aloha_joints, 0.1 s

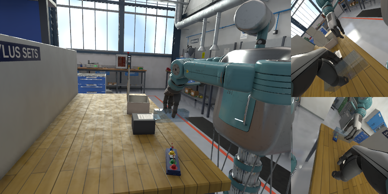R joints 84 83 -85 140 83 -50 3, 339 -226 136, 0 0 -100, 58 81 0, 14, tips 15 26 124, 15 67 125, 6 43 74. L joints 90 26 -86 100 94 -56 -15, 431 -20 148, 1 0 -100, -6 100 0, 42, tips 15 -17 124, 24 -74 125, 7 -75 125. Torso joints 358. Base. Camera 699 646 365, -22 -95 -21, -98 21 5
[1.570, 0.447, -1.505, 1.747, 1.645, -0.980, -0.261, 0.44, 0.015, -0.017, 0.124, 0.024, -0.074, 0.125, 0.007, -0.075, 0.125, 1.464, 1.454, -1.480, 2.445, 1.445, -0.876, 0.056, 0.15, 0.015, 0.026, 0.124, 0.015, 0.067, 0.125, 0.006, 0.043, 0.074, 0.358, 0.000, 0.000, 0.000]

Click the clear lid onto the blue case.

[1.657, 0.489, -1.484, 1.825, 1.588, -1.009, -0.002, 0.29, 0.016, -0.036, 0.121, 0.023, -0.065, 0.124, 0.006, -0.066, 0.123, 1.465, 1.454, -1.480, 2.445, 1.444, -0.877, 0.057, 0.15, 0.015, 0.026, 0.124, 0.015, 0.067, 0.125, 0.006, 0.043, 0.075, 0.358, 0.000, 0.000, 0.000]
